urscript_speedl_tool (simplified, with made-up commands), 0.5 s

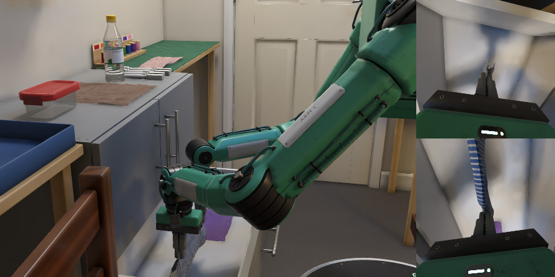R -24 679 1268, 0 100 0, -97 0 23, 3. L -75 679 1078, 0 100 0, -98 0 22, 3. Base. Camera 1127, 0 32 95, 100 0 0

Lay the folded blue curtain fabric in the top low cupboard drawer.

right: speedl(in_tool([-0.001, 0.054, 0.037, -0.25, 0.00, 0.00]), a=5)
right: rq_move(245)
left: speedl(in_tool([-0.001, 0.044, 0.043, -0.24, -0.01, 0.01]), a=5)
left: rq_move(242)
set_base([0.000, 0.000, 0.000])
